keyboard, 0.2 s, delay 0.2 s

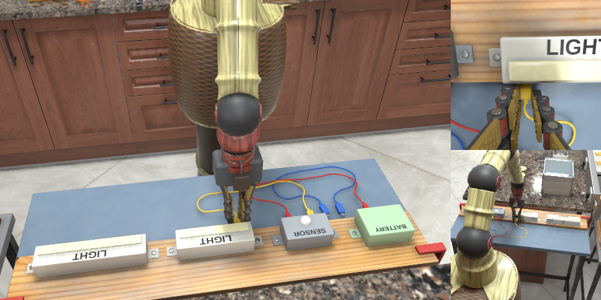R 22 729 633, 0 100 1, -98 0 -17, 13. Base. Camera 777, 0 65 76, 100 0 0

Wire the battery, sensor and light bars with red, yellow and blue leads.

> z13
